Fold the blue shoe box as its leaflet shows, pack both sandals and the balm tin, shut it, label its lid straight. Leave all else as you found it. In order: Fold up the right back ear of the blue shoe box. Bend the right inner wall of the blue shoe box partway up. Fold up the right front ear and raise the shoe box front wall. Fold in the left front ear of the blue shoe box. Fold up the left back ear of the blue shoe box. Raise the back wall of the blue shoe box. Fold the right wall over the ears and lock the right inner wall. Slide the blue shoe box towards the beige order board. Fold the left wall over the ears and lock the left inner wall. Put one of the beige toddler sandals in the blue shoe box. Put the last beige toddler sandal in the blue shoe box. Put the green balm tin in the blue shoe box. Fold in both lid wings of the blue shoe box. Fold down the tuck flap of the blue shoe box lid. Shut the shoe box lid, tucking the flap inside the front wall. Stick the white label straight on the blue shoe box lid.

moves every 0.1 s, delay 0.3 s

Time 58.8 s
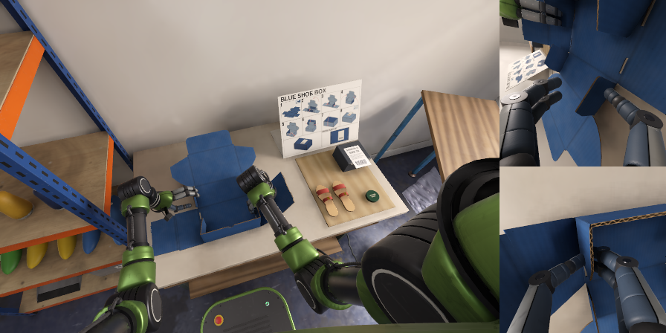C556 R508717344482598493405481474000t500497641i512510646m488510646e545655269 L441706348575556536452583470063t500541646i512461646m488461646e437652252 E484556

L492480505478474482500
L495487507479475481500
L500494510479476479500
L505503513479477477500
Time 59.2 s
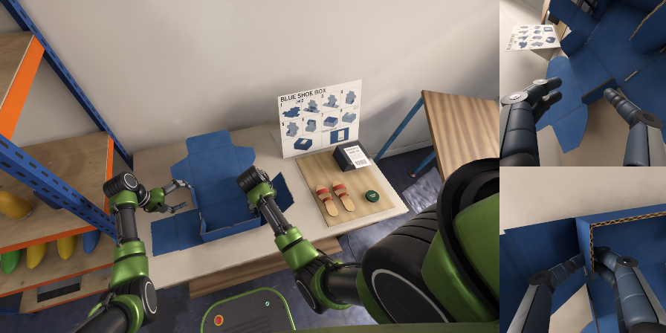C556 R508717344482598493405481474000t500497641i512510646m488510646e545655269 L437698349573552545482578440062t500541646i512461646m488461646e433651255 E484556

L509509515480478476500
L511512516480479475500
L512513516480479475500
L512513516480479475500
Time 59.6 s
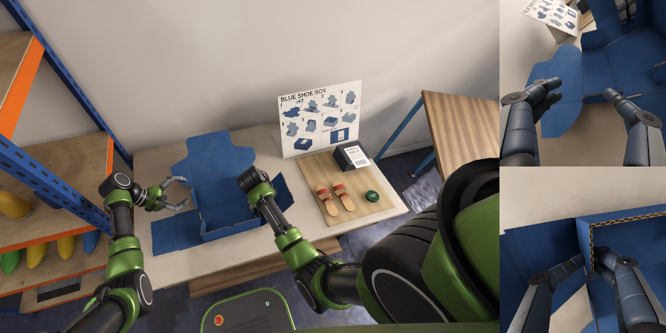C556 R508717344482598493405481474000t500497641i512510646m488510646e545655269 L437696353571546554520560423062t500541646i512461646m488461646e430649258 E484556

L512513516480478476500
L512513516480478476500
L512512516480478476500
L512512516481478475500
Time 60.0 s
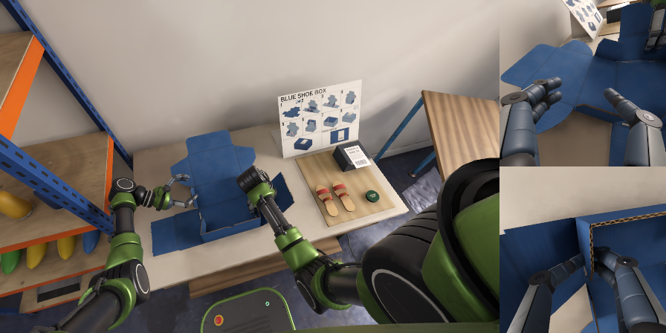C556 R508717344482598493405481474000t500497641i512510646m488510646e545655269 L440700359569538562554530422062t500541646i512461646m488461646e428647263 E484556

L512512515482479477500
L508509510487485484500
hold
L501501501498498497500
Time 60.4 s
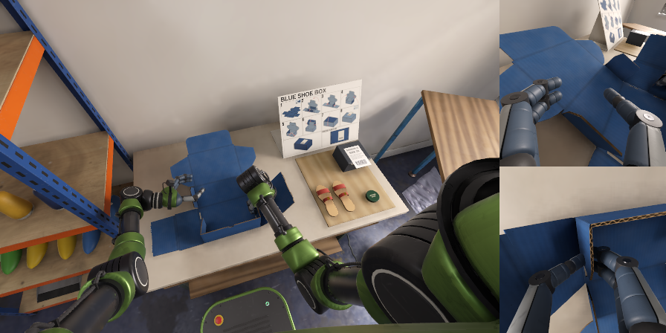C556 R508717344482598493405481474000t500497641i512510646m488510646e545655269 L444704365562534571577494436062t500541646i512461646m488461646e427645267 E484556

hold
hold
hold
L504504501496497499500t500496500i500504500m500504500
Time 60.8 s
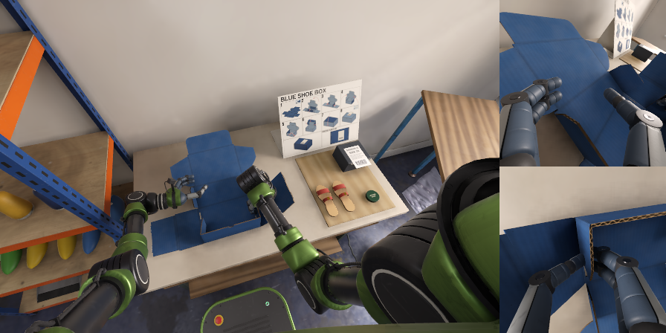C556 R508717344482598493405481474000t500497641i512510646m488510646e545655269 L445706367559534574581480445062t500541646i512461646m488461646e427644269 E484556

R501510495 L506508501493494498500t500490500i500505500m500505500
L508508496495496499500t500495500i500505500m500505500
R502509495499500500500 L507504489502500501500t500495500i500505500m500505500
L506498482510507503500t500496500i500505500m500505500
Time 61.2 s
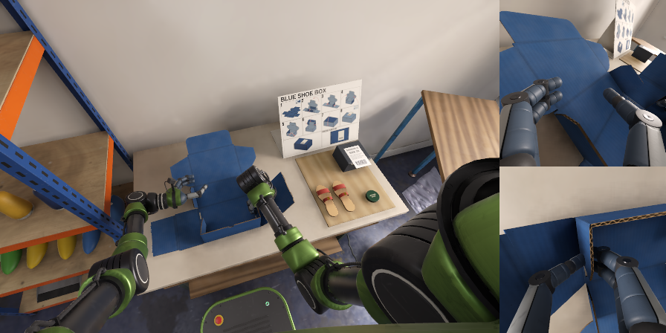C556 R508717344482598493405481474000t500497641i512510646m488510646e545655269 L446707367558535574582478446059t500539646i512463646m488463646e427644269 E484556

L506494478515511505500t500499500i500501500m500501500
L506490478516513505500t500494498i500504499m500504499
L507491477514513504500t500488497i500508499m500509499
L507491477511512503500t500485496i500511498m500511498
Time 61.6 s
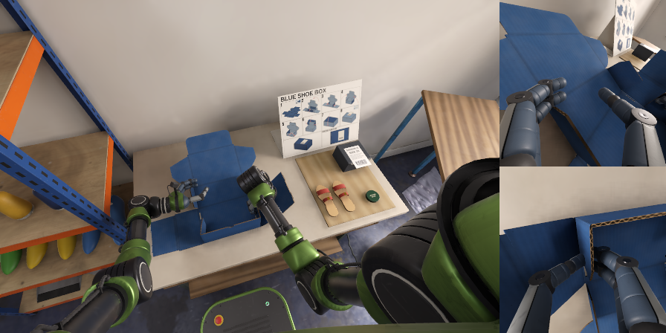C556 R508717343482598493405480474000t500497641i512510646m488510646e545655268 L448708363558533574581481445046t500532646i512469646m488468647e429646265 E484556

L507493477509511502500t500503501i500500501m500501501
L507495477508509501500m500497501
L507496478507508501500m500496501
L507497478507506500500t500504501
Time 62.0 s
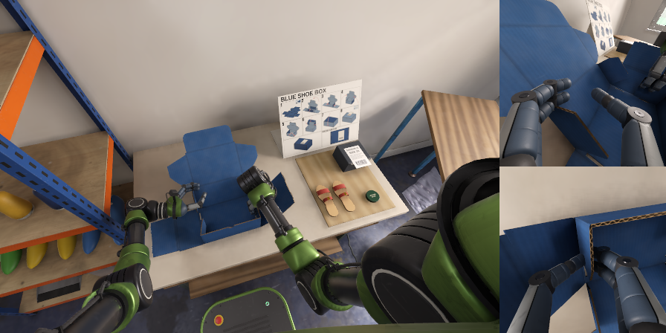C556 R508717343482598493405480474000t500497641i512510646m488510646e545655268 L450705357566525570574494433030t500521643i512475645m488474646e430648261 E484556

L508498477506506500500
L508500477506505499500i500499500m500502500
L507502477505505500500m500503500
L506504477505505500500m500504500
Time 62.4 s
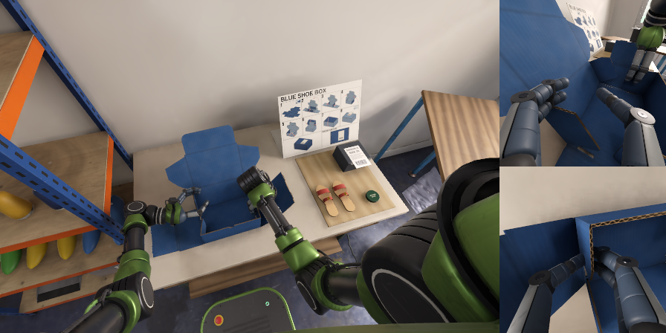C556 R508717343482598493405480474000t500497641i512510646m488510646e545655268 L452703348573520565566502425042t500529645i512472647m488468647e431650257 E484556

L506506478504505501500
L505508485504504503500m500505499
L503509491504503504500m500505499
L502509497503502503500m500505499
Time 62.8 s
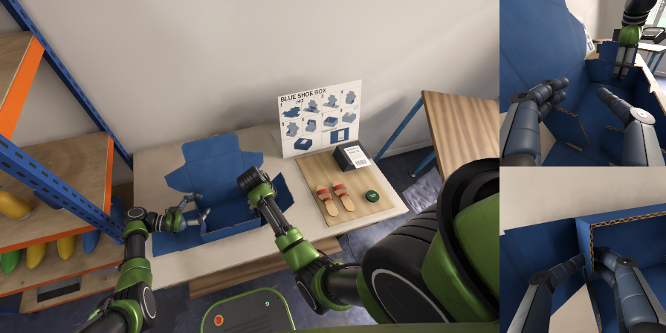C556 R508717343482598493405480474000t500497641i512510646m488510646e545655268 L454703341577516562562507422043t500530645i512471647m488468647e433652252 E484556

L501508499502501502500m500505499
L501507500
L500507500499500500500m500504500
Lm500504500
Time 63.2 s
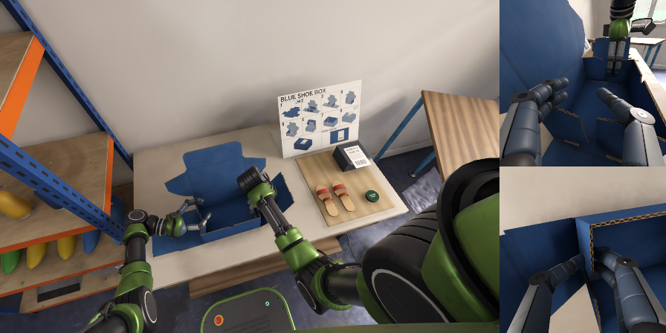C556 R508717344482598493405480474000t500497641i512510646m488510646e545655269 L455705338579515560558516420042t500530645i512471647m488470646e434652250 E484556

hold
L501506500t500501500
L501506500497499498500
L501503499494498495500m500503500
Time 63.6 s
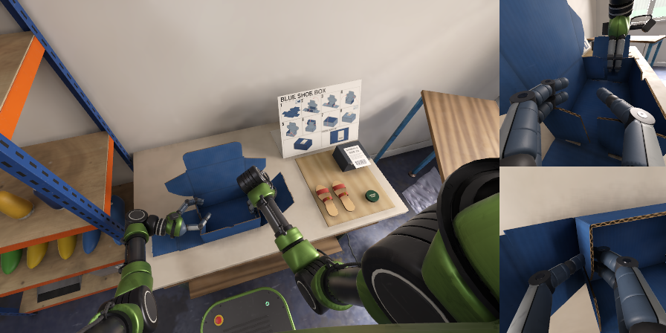C556 R507717344481598493405480474000t500497641i512510646m488510646e545655269 L455705338579516560557518420041t500530645i512471647m488471646e434652250 E484556

L501501499490498492500
L501500498489498491500
L501501498491499493500
L501503496
L502505495m500501500
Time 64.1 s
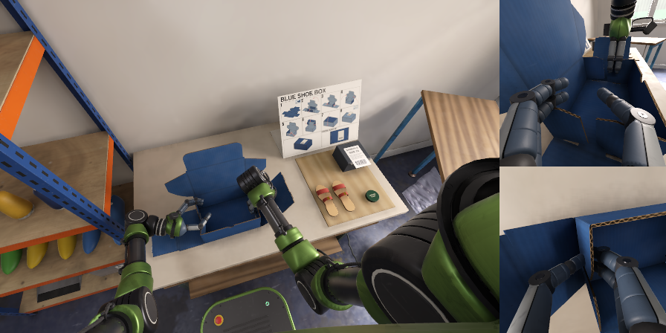C556 R507717344482598493405480474000t500497641i512510646m488510646e545655269 L455705338578516560559514420042t500530645i512471647m488472646e434653250 E484556

L502506494498500499500m500500501
L502506495499501500500m500499501
L502507496502501502500m500498501
L502508498505502503500
